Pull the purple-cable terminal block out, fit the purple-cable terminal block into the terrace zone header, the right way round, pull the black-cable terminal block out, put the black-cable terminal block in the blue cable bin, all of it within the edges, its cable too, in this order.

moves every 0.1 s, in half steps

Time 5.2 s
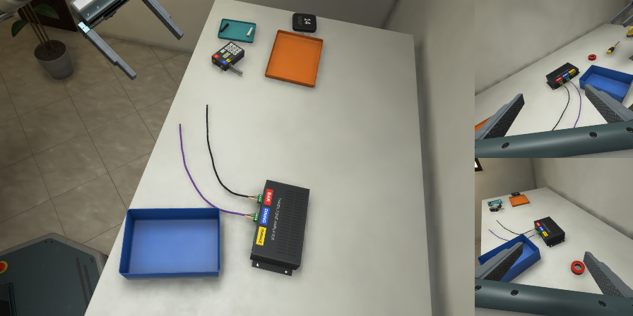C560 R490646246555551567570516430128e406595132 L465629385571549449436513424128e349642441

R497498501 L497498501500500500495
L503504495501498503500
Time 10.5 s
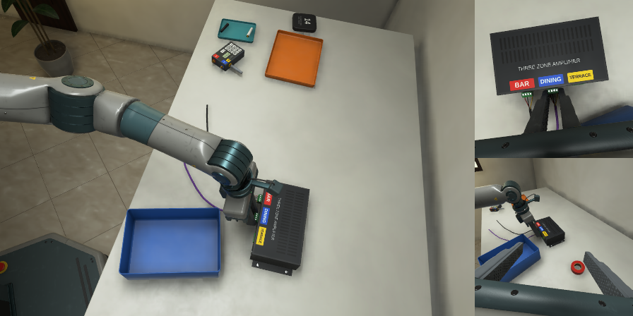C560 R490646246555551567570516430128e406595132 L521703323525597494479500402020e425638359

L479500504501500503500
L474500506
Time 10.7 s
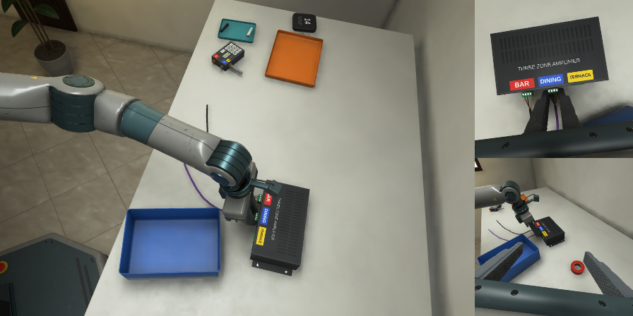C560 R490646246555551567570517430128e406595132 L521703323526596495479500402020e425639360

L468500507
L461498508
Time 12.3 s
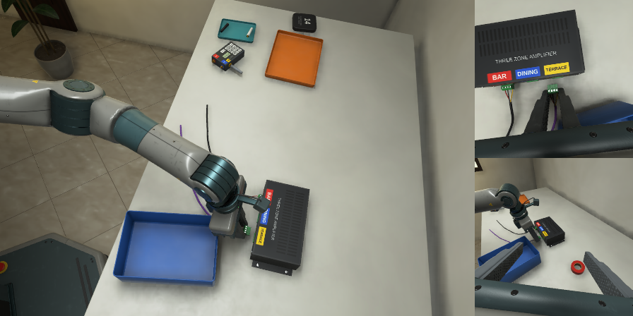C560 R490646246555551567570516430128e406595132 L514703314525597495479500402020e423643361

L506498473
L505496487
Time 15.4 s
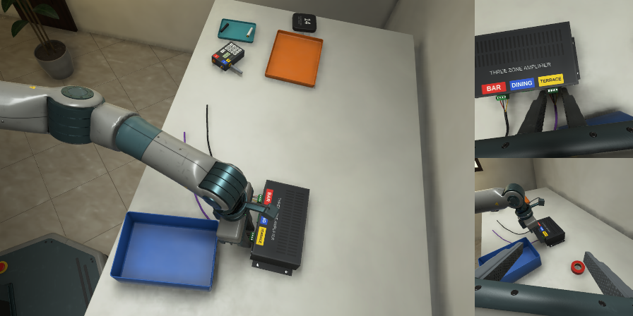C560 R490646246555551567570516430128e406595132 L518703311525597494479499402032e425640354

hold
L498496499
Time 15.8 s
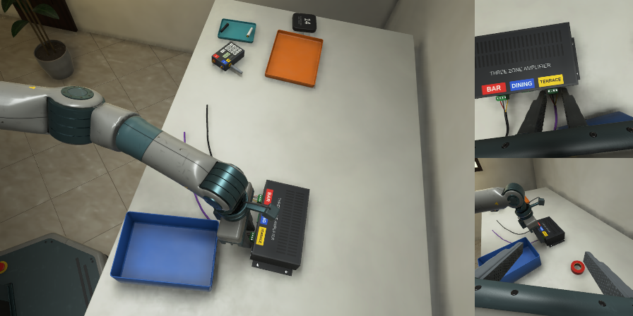C560 R490646246555551567570516430128e406595132 L518702310525597494479499402032e425639353

R496498502 L489450512499500495500
L490446522498500487504
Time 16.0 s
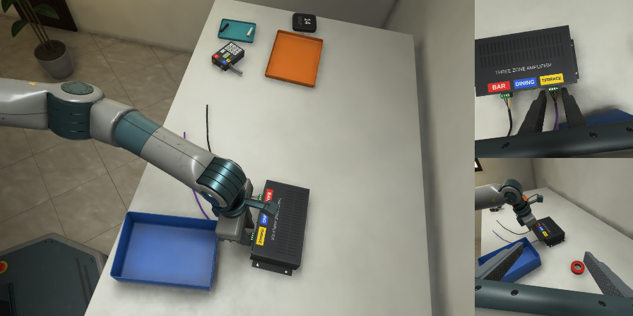C560 R490646246555551567570516430128e406595132 L518698311526596494479500402032e425639356

L498458540494500474500
L505476556491500463507
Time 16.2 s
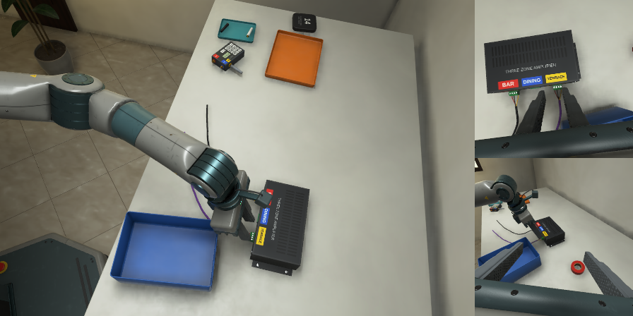C560 R490646246555551567570517430128e406595132 L518695314534594493479500402039e424639362

L508492567489500455500
L510498570489500450500
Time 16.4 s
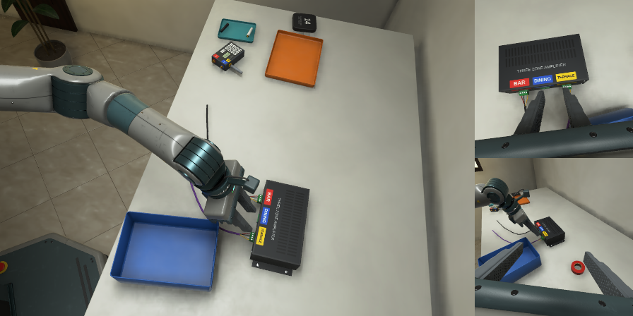C560 R490646246555551567570516430128e406595132 L519694320545589490479500402039e420644372

L510498570489500450500e427576599
L511496569489500450500
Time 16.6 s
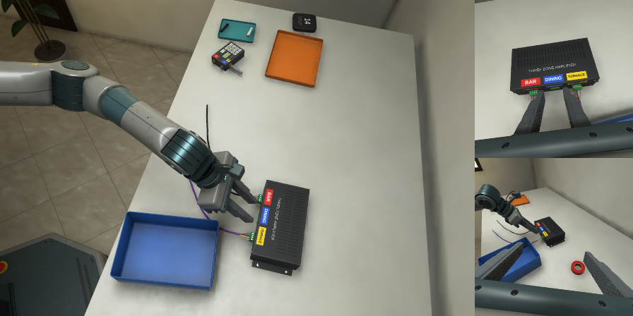C560 R490646246555551567570516430128e406595132 L520694326557581488479500402039e414650381

L509496568489502450500
L511500564490502453500
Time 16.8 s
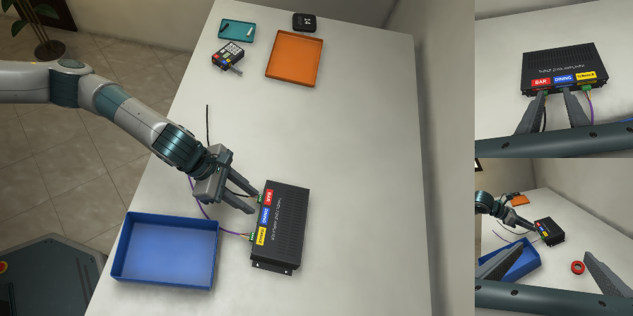C560 R490646246555551567570516430128e406595132 L521694330565574486479500402039e408656388

L512520548493502464500
L516540528495500476500
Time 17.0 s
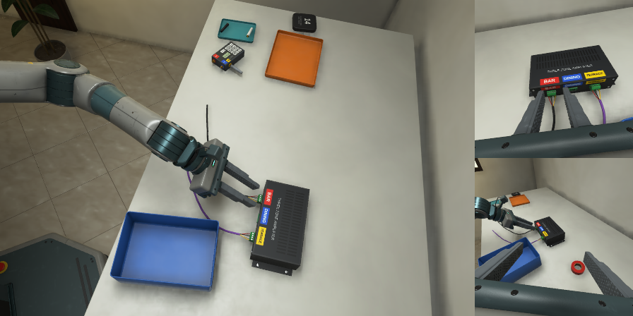C560 R490646246555551567570516430128e406595132 L522696335575564483478500402039e402661393

L516548509
L513542501
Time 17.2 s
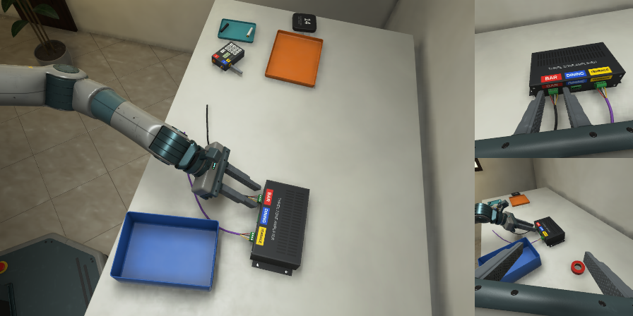C560 R490646246555551567570516430128e406595132 L524700336577562483478500402039e400665392

L507526500
L502512501
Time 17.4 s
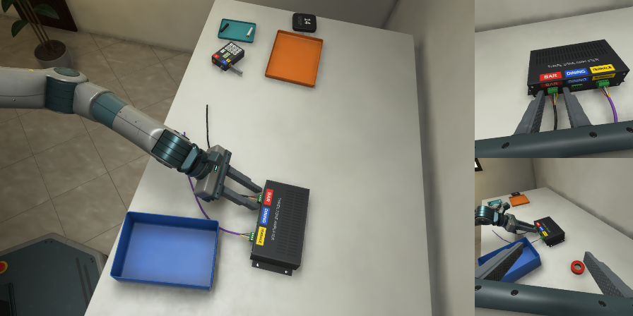C560 R490646246555551567570516430128e406595132 L525703336577562483478500402039e400666391

hold
hold
hold
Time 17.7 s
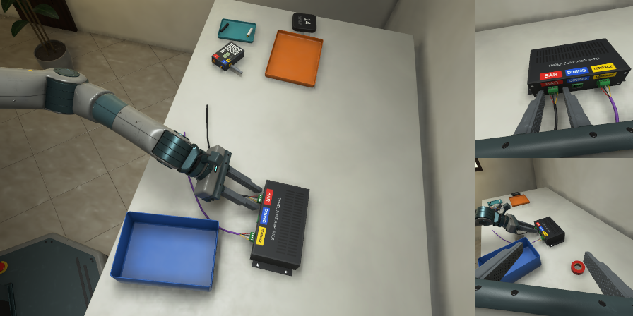C560 R490646246555551567570516430128e406595132 L525703336577562483479500402039e400666391

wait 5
L500498500500500500461
hold
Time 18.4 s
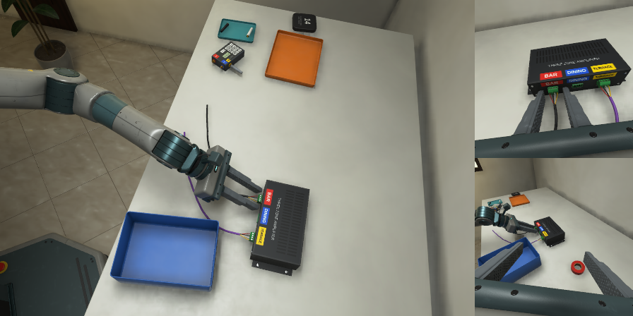C560 R490646246555551567570516430128e406595132 L525703336577562483479500402027e400666391

hold
hold
L495498501
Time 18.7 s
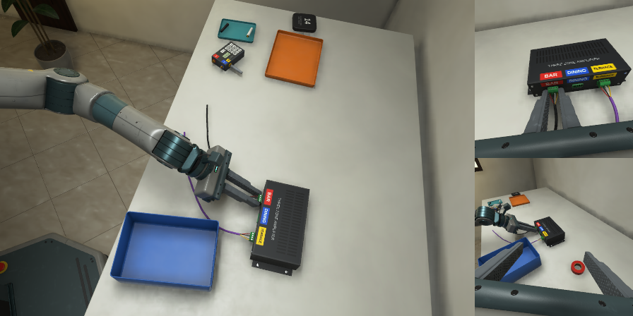C560 R490646246555551567570516430128e406595132 L525703336577562483479500402020e400666391

L489500503
L484500504499500502500
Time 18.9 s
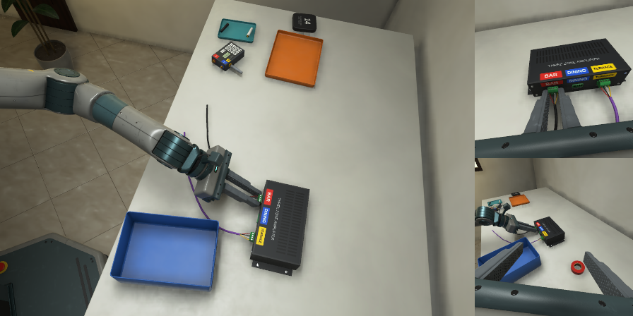C560 R490646246555551567570517430128e406595132 L525703336577562483479500402020e400666391

L476500505
L471500506501500503500
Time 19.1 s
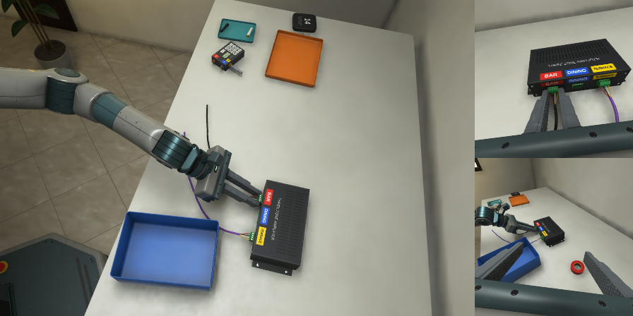C560 R490646246555551567570517430128e406595132 L525703336577561483479500402020e399667391

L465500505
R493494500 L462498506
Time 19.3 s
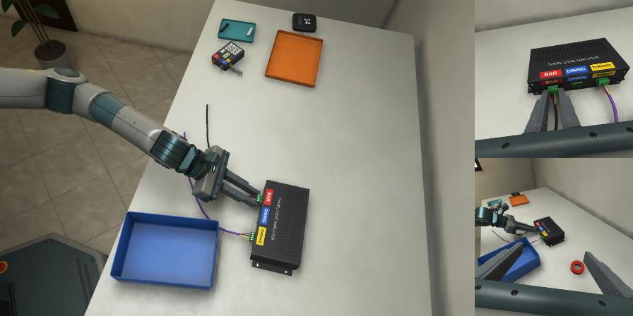C560 R490646246555551567570517430128e406595132 L523703336577561483479500402020e398667392

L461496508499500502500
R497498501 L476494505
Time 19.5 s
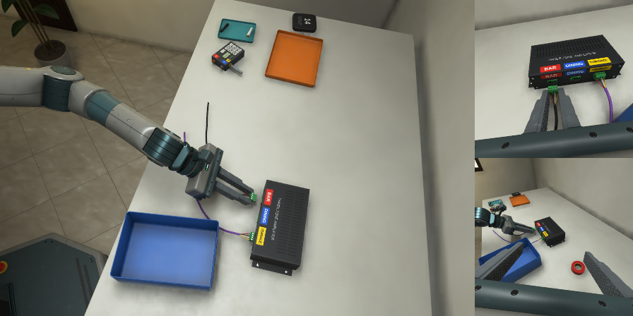C560 R489645246555551567570516430128e406594132 L519702337577562483479500402020e396668394

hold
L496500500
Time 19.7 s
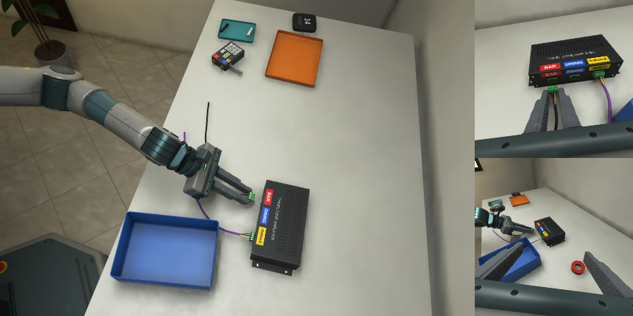C560 R490646246555551567570516430128e406595132 L519703337577562483479500402020e395668394

R497498501
hold
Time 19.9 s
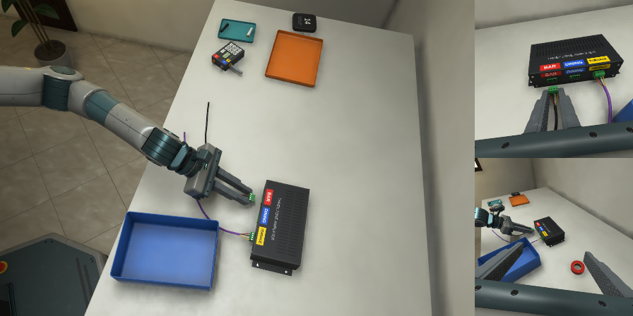C560 R490646246555551567570517430128e406595132 L519703337577562483479500402020e395668395

R495496501 L497498501
L497496501
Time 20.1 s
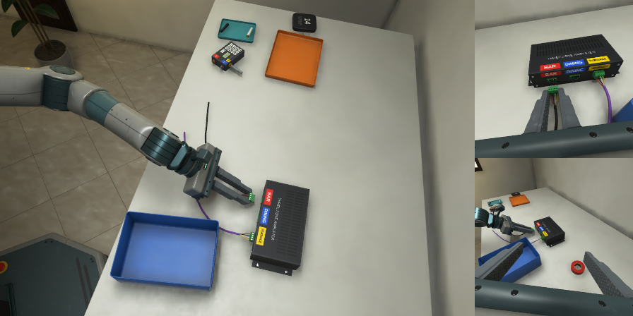C560 R490646246555551567570516430128e406595132 L519703337577562483479500402019e395668395

L497484501
L496466500
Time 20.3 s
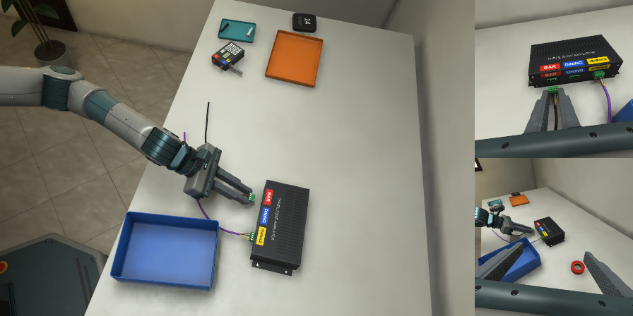C560 R490646246555551567570516430128e406595132 L519702337577562483479500402019e396668395

L491436499
L485412494e517460519
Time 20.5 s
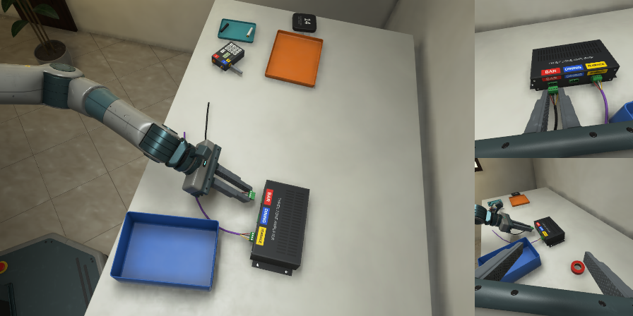C560 R490646246555551567570516430128e406595132 L518697337577562483479500402019e396667395

L478388485
L471376474501502498500
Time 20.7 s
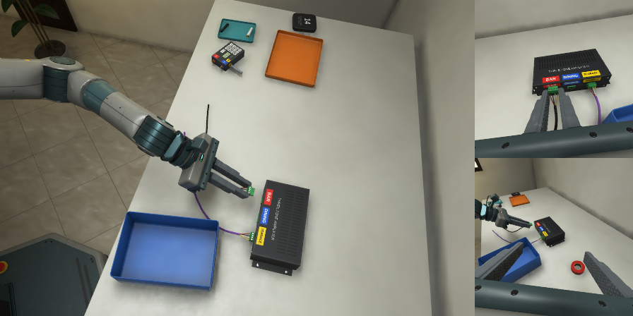C560 R490646246555551567570516430128e406595132 L517688336577562483479500402019e397663397

L464374458
L459376447
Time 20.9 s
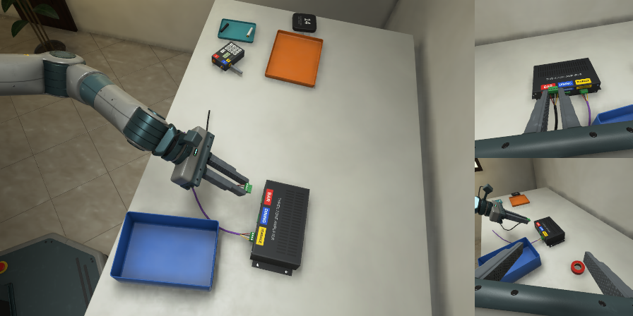C560 R490646246555551567570516430128e406595132 L514678332577561483478500402019e399659398

L455378437500502500500
L451380433
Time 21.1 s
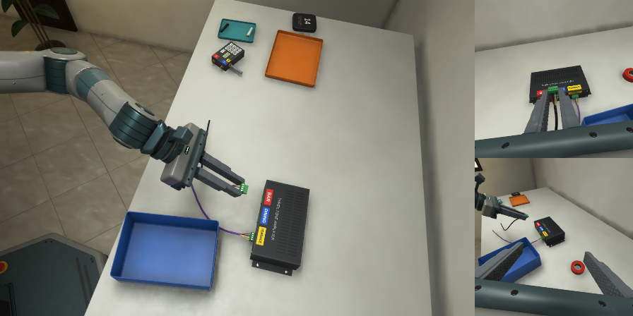C560 R490646246555551567570516430128e406595132 L510668327577561483478500402019e402656398

L449380432500504500500e542442483
L449380432e545438478
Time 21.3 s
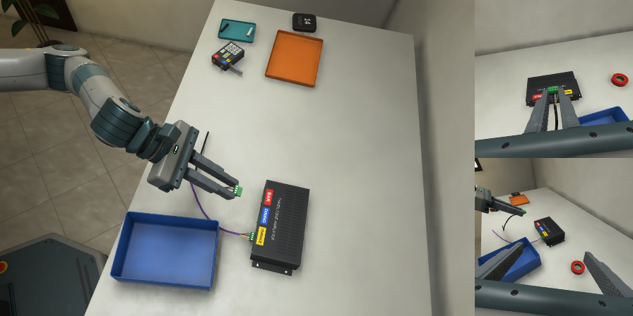C560 R490646246555551567570516430128e406595132 L506658321577561482477500403019e405652396

L448380433e547432474
L448382431
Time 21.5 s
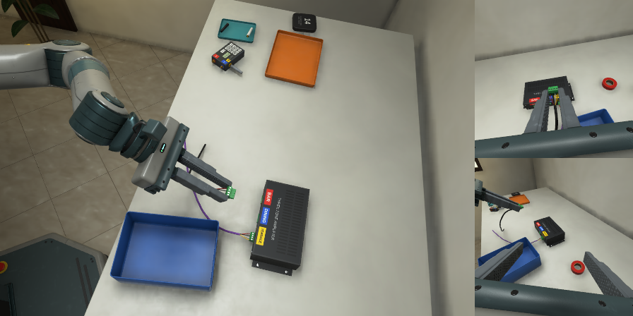C560 R490646246555551567570516430128e406595132 L502649316577561481476500403019e409646394

L449380432500502500500
L450380430
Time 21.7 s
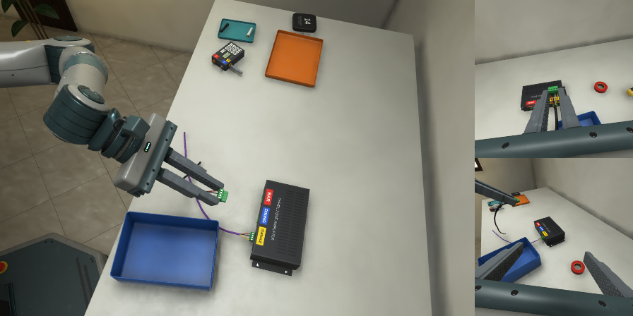C560 R490646246555551567570516430128e406595132 L498639310577561481476500403019e413641391

L449380432498504499500
L449382432
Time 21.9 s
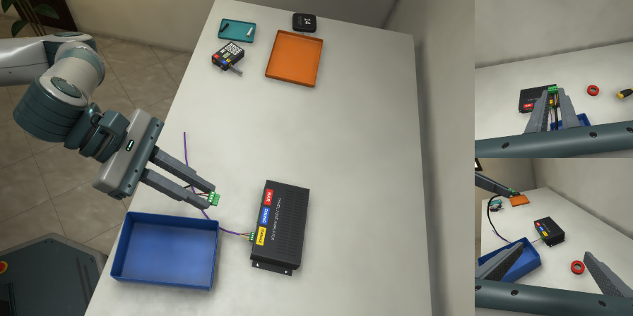C560 R490646246555551567570516430128e406595132 L494629305577561480475500403019e417634387

L449380432
L449380432500502500500
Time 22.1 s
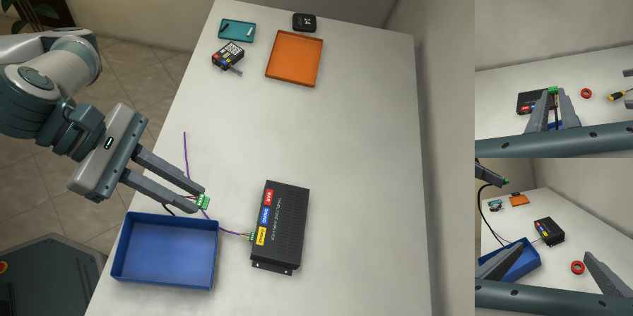C560 R490646246555551567570516430128e406595132 L490620299577560479474500403019e420628383

L448380431500502500500e532374452
L451384433e524372454
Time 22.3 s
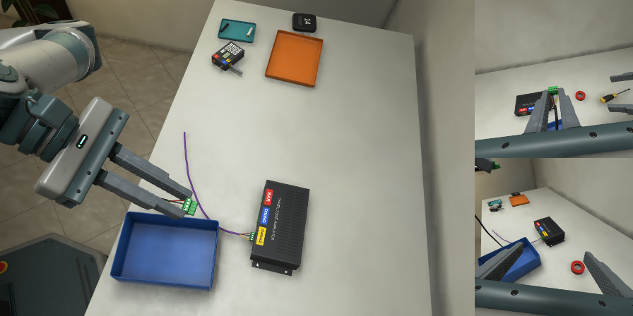C560 R490646246555551567570516430128e406595132 L486610293577561479474500403019e424619378

L464396438501502498500e517380459
L483418442e509396464
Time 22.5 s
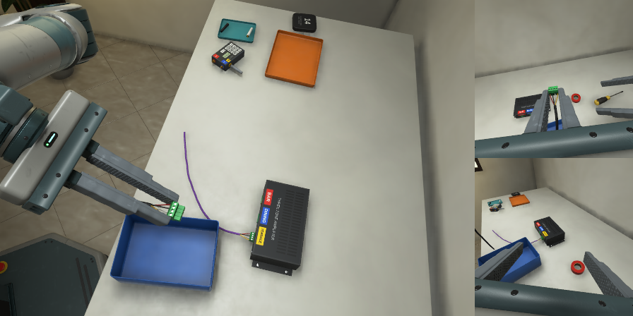C560 R490646246555551567570516430128e406595132 L483602288577560479474500404019e425608375

L518454453e505428471
L550486462498502499500
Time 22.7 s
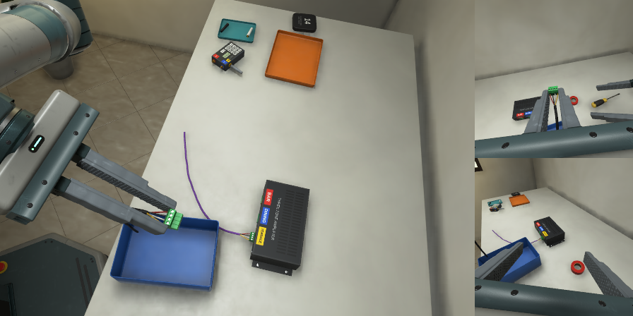C560 R490646246555551567570516430128e406595132 L485598284577561479473501404019e426600372

L583522472
L602546480
